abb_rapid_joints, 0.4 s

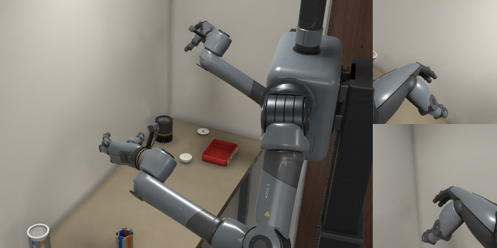R joints -6 22 7 128 -40 -82 98, 470 -503 426, 67 -39 -63, -15 -90 40, 78, tips 17 -1 123, 28 94 125, 6 94 125, -13 40 67. L joints -7 37 -11 116 -111 26 -125, 515 81 343, 26 -94 -20, -95 -29 14, 77, tips 17 -1 124, 28 -94 125, 6 -95 125, -13 -40 67. Torso joints 819. Camera 0 1388 1198, 22 -84 -50, -96 -26 3
T_ROB_R: MoveAbsJ [-6.5,22.0,6.9,127.7,-40.1,-81.6,98.0], vmax, fine, tool0;
T_ROB_R: g_MoveTo 78.4;
T_ROB_R: Set_thumb [16.8,-0.6,123.2];
T_ROB_R: Set_index [27.9,94.3,124.7];
T_ROB_R: Set_middle [5.6,94.2,124.6];
T_ROB_R: Set_ring [-13.1,40.1,67.1];
T_ROB_L: MoveAbsJ [-7.0,37.0,-11.4,115.6,-111.3,26.4,-125.3], vmax, fine, tool0;
T_ROB_L: g_MoveTo 77.0;
T_ROB_L: Set_thumb [16.9,-0.6,124.1];
T_ROB_L: Set_index [27.8,-93.6,124.9];
T_ROB_L: Set_middle [5.6,-94.5,124.7];
T_ROB_L: Set_ring [-13.1,-40.2,66.5];
Set_torso [819.5];

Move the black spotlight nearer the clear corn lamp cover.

T_ROB_R: MoveAbsJ [-4.8,22.5,4.3,118.8,-30.3,-82.2,89.8], vmax, fine, tool0;
T_ROB_R: g_MoveTo 78.5;
T_ROB_R: Set_thumb [16.6,-1.4,123.7];
T_ROB_R: Set_index [28.0,94.5,124.7];
T_ROB_R: Set_middle [5.6,94.9,124.6];
T_ROB_R: Set_ring [-13.1,40.1,67.2];
T_ROB_L: MoveAbsJ [-16.0,34.7,-16.7,114.7,-122.6,18.7,-129.3], vmax, fine, tool0;
T_ROB_L: g_MoveTo 79.7;
T_ROB_L: Set_thumb [16.9,1.4,123.8];
T_ROB_L: Set_index [27.6,-94.5,124.8];
T_ROB_L: Set_middle [5.6,-95.2,124.7];
T_ROB_L: Set_ring [-13.0,-40.3,66.0];
